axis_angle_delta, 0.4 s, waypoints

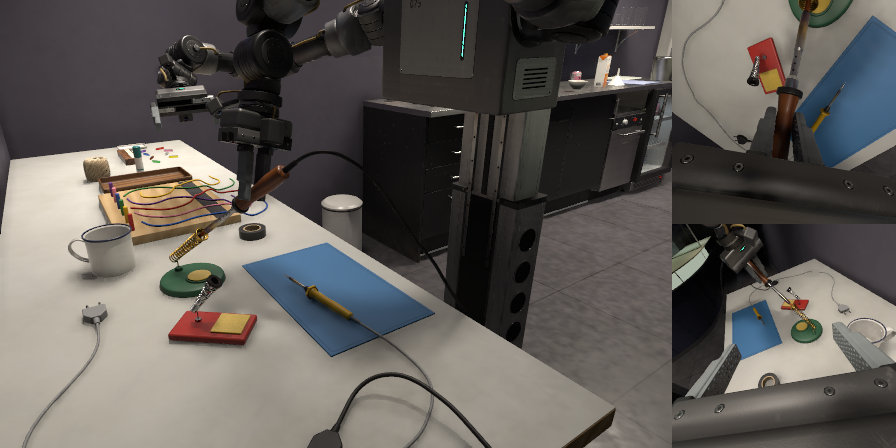R 574 -290 259, 18 92 -35, 98 -21 -5, 110. L 585 84 197, 26 20 -95, -91 -28 -31, 20. Camera 837 735 417, -49 -79 -37, -85 53 -2

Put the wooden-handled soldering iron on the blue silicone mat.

right position: 0.0 0.0 0.0; rotation: -0.88 -0.44 -0.17 0.1
left position: -5.3 3.1 0.1; rotation: -0.87 -0.48 -0.12 9.2; gripper: 0.1
